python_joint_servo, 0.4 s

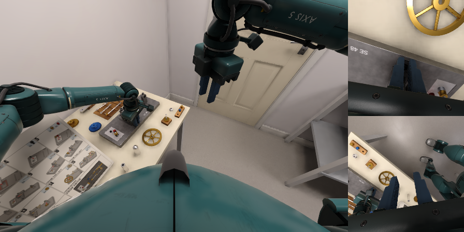R joints 101 33 -83 109 -76 99 -40, 394 -94 344, -1 1 -100, -88 -47 1, 28. L joints 76 30 -104 74 -101 69 -64, 523 195 41, 2 7 -100, -92 38 1, 9. Torso joints 489. Base. Head 0 50. Camera 106 0 593, 64 0 -77, 0 -100 0
right.servo_j([1.759, 0.568, -1.440, 1.902, -1.333, 1.732, -0.696])
right.gripper.move(0.028)
left.servo_j([1.318, 0.526, -1.813, 1.295, -1.761, 1.196, -1.116])
left.gripper.move(0.009)
torso.move(0.489)
base.move(0.000, 0.000, 0.000)
head.move(0.001, 0.874)

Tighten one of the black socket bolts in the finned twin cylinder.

left.servo_j([1.328, 0.560, -1.831, 1.342, -1.775, 1.149, -1.627])
left.gripper.move(0.024)
head.move(0.002, 0.874)
